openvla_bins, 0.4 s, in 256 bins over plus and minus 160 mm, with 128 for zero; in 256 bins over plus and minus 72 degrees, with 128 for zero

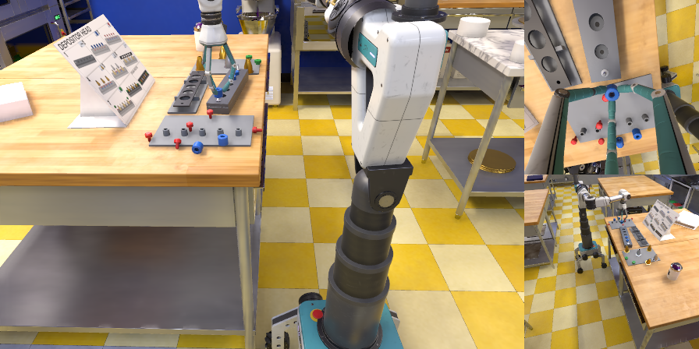R -143 -276 1199, 2 83 56, 68 40 -62, 24, tips 0 -17 199, 16 9 199, -16 10 199. Base. Camera 1438, -2 -83 -56

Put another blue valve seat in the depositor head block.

135 88 187 128 128 128 13 128 128 128 128 128 128 128 128 128 128 128 128
